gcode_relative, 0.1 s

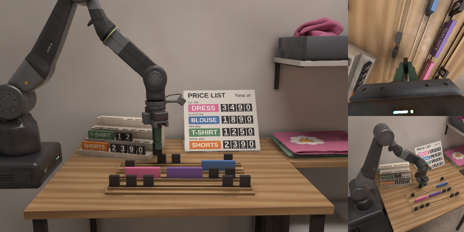R 541 -57 895, 1 0 -100, 32 -95 0, 11. Base. Camera 572 -1167 1225, 2 98 -20, 100 -3 -1

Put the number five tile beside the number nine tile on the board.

G91 G1 X-4.0 Y7.9 Z4.1 A0.0 B0.0 C6.9 S0.0
